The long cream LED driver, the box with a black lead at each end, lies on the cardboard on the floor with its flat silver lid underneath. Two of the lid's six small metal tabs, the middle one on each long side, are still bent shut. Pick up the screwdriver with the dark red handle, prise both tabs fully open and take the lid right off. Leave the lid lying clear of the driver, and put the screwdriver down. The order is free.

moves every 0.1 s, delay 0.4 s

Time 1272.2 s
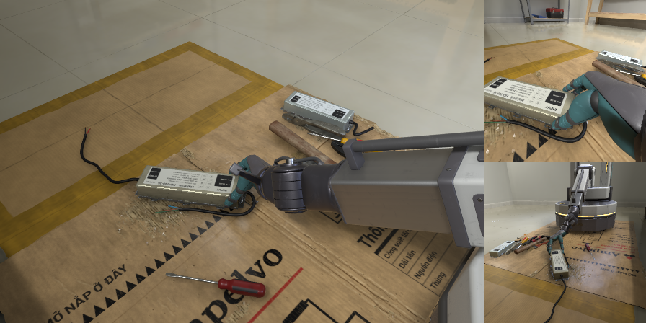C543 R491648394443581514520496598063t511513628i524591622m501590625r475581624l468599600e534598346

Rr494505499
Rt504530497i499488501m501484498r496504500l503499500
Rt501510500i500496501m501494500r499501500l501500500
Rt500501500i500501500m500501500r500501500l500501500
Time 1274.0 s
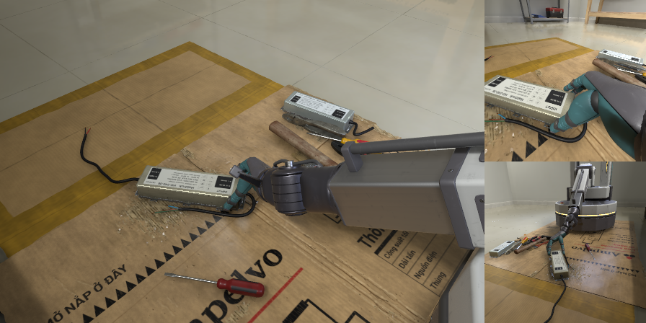C543 R491649394443581514520497598073t512508627i523595622m501596625r478590623l468599600e534599347

R485484503499501490500t502489496i498506498m502505498r507511497l502501500
R476489505499501486500t502492497m501504499l502501500
R470493506499501484500t501494498r503505498l502501500
R469494505499501482500r503503499l502500500
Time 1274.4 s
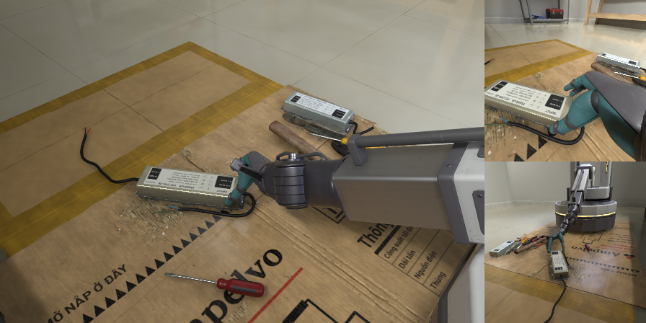C543 R492643394445582514520496598079t513503626i523597621m502598625r479592623l468600600e533591346

R469494505498502482500l501500500
R470494505498502482500r502502499l501500500
R471495505499501483500
R474496505499501485500
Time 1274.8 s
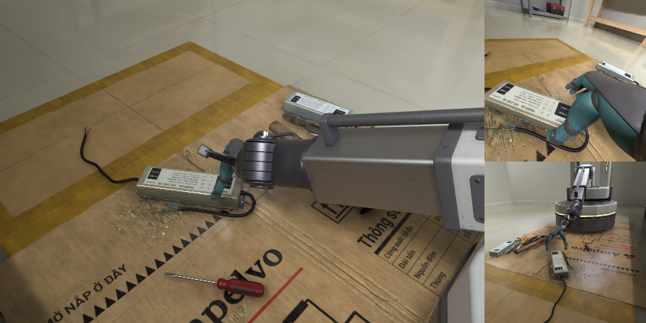C543 R482639396463592514520494598093t515494623i521602620m503602623r485601620l471600599e515585349

R480497503499501489500
R487497502500500493500
R495498501500500497500
hold
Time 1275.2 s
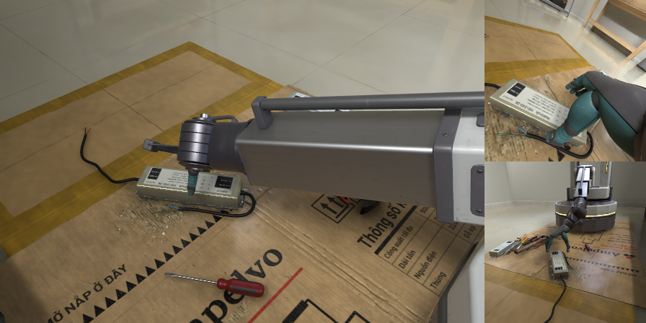C543 R471636398487598512521491597093t515493622i521602619m503602623r487604619l472600599e494582353

hold
R498508501503499499500t500501500i500498501r500498500l500499501
R497516502505498497500t500504500i500496502m501497500r500495500l500497502
R496520501506498495500
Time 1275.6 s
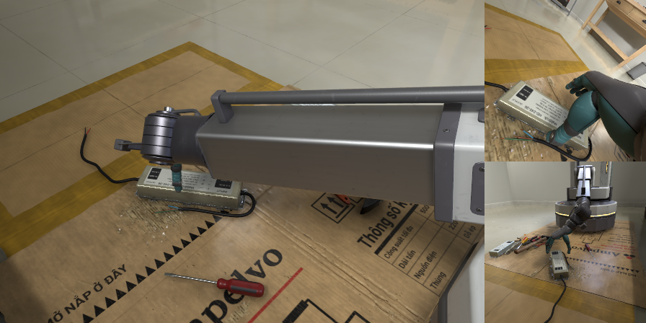C543 R467635399496599512521489597093t515493622i521602619m503602623r487604619l472600599e488581354

R496520501506498495500m500497500
R498518500t500510501i500495501
R499514500502499499500t500500499i500499500m500500499
R500512500t500504501i500498501
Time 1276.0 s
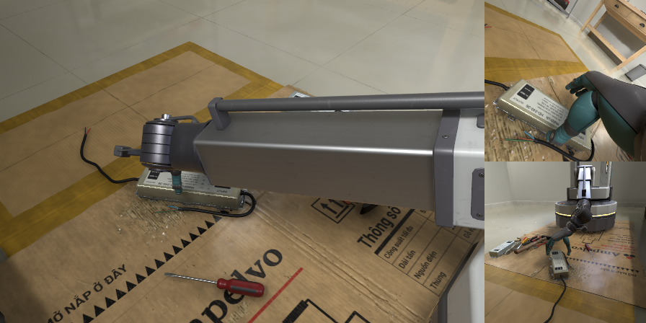C543 R466639399499599516518485597090t515495622i521599620m504601623r487600619l472598600e486587353

R500511500t500495499i500503499m500499499
Ri500502500m500499500
R500502500
hold
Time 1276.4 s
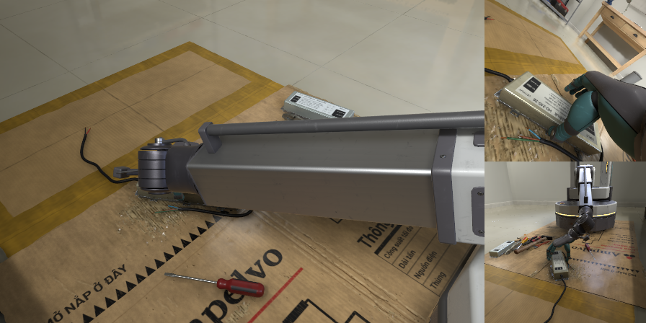C543 R465646399503598521516479596083t515500622i521596621m504599623r487599619l472597601e484594351

hold
Rt500502500i500498500m500497500r500498500l500499501
Rt500505500i500495501m500494500r500494500l500496502
Rt500505500i500497501
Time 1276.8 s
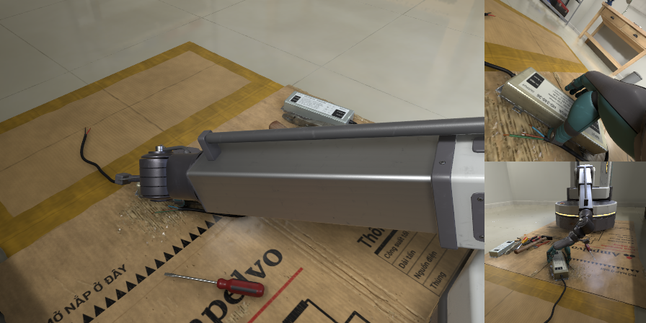C543 R465649399503598521516479596087t515496622i521598621m504599623r487599619l472597601e484596351

Rt500505500m500494500r500495500l500496502
Rt500505500i500497501m500494500r500494500l501496502
Rm500495500r500494500l501496502
Rt500504500i500496501m500495500r500494500l500496502
Rt500503500i500495501m500495500r500495500l500496501
Rt500498500i500495500m500499500r500499500l500496501
